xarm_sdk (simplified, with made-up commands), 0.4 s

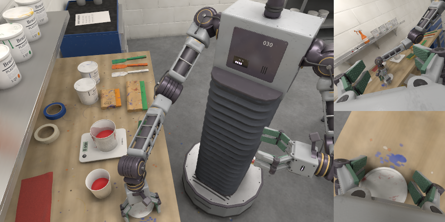R 761 -75 13, 20 28 -94, 83 -56 1, 109. L 485 182 364, 16 -98 -7, -97 -14 -22, 112. Camera 976 205 933, -56 -42 -72, -59 80 0
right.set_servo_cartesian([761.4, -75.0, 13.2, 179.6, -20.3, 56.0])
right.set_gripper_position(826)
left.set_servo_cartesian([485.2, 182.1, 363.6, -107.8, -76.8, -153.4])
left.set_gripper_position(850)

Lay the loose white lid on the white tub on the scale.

right.set_servo_cartesian([757.3, -83.9, 48.3, 179.8, -20.3, 54.9])
right.set_gripper_position(782)
left.set_servo_cartesian([485.2, 182.1, 363.6, -107.9, -76.7, -153.3])
